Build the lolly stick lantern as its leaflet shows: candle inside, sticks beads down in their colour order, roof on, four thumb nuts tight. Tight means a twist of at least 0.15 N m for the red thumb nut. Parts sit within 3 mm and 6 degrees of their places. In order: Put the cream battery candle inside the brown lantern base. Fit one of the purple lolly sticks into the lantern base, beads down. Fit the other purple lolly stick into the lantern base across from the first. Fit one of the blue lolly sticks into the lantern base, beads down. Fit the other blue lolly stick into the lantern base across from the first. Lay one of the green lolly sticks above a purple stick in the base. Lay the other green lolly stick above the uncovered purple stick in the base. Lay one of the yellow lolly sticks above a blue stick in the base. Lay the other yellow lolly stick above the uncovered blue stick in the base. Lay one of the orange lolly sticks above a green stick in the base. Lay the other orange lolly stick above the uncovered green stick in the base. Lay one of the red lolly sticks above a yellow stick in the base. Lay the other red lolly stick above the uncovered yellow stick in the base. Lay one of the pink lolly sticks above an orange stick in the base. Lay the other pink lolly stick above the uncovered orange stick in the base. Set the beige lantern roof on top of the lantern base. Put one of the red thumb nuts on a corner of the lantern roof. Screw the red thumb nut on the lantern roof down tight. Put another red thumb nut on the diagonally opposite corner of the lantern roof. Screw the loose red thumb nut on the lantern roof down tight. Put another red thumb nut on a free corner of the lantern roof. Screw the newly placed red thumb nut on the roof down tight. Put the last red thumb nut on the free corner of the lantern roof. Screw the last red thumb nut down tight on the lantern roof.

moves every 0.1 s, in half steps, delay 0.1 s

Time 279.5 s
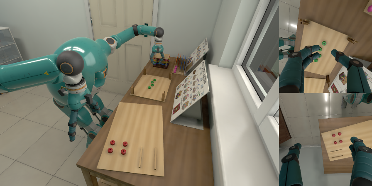C535 R453606351500600500531500595126t500425646i512574647m488574647e381568356 L538627539501600500600499500030t500524646i512477647m488477647e495578601

L471504397498488500500
L469504396498488500500
L469504396500488500500
L469504396500488502500
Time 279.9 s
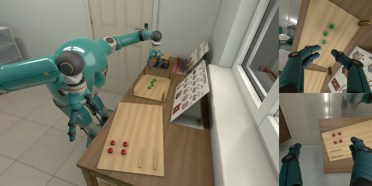C535 R453606351500600500531500595126t500425646i512574647m488574647e381568356 L532628516501600500600499509030t500524646i512477647m488477647e509585588

L469504396500488502500e547498415
L469504396500488500500e540484408
L469504396498488500500e535494405
L469506396498488500500
